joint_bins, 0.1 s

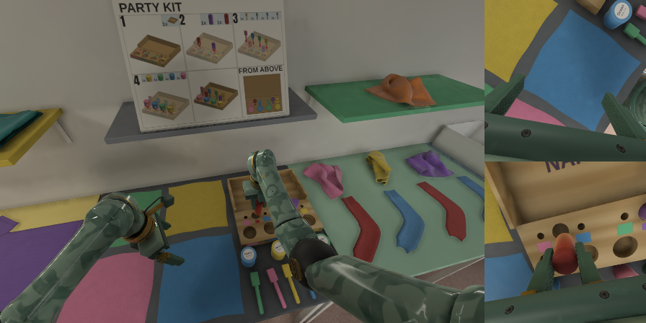R joints 36 -10 1 65 128 122 142, 520 -166 110, 0 -1 -100, 0 -100 1, 29. L joints 26 28 -37 110 83 -111 12, 407 123 170, 11 -32 -94, -94 -35 1, 110. Torso joints 445. Base. Head -12 42. Camera 116 -17 709, 73 -16 -67, -21 -98 0

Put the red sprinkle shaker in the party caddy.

130 126 131 120 130 118 133 42 128 128 128 128 128 128 128 255 128 128 128 128 128 128
